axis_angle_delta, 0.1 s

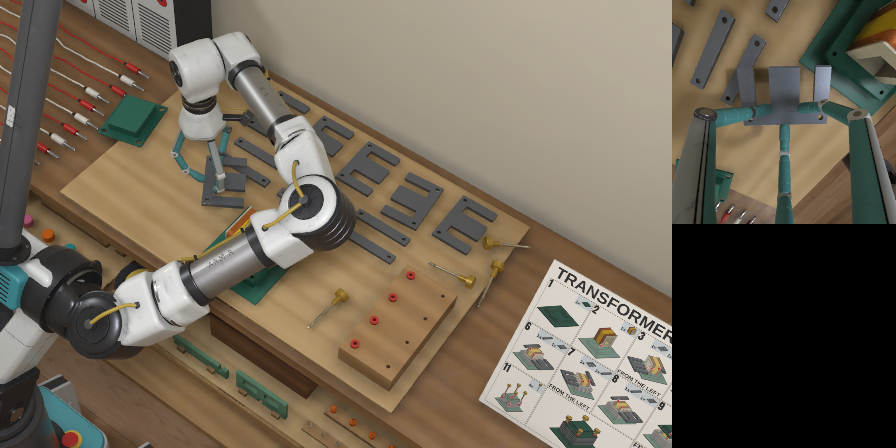R 534 -75 866, 1 -5 -100, -100 -9 -1, 31, tips 0 -25 197, 24 14 198, -11 8 196. Base. Camera -334 -905 2343, 51 31 -80, 59 -80 6

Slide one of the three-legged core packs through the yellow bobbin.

position: -3.3 -2.1 0.4; rotation: -0.04 0.02 -1.00 19.3; gripper: 6.6; thumb: 0.0 5.2 -2.5; index: -6.1 -4.0 -4.0; middle: 5.1 -3.1 -3.6
base: 0.0 0.0 0.0
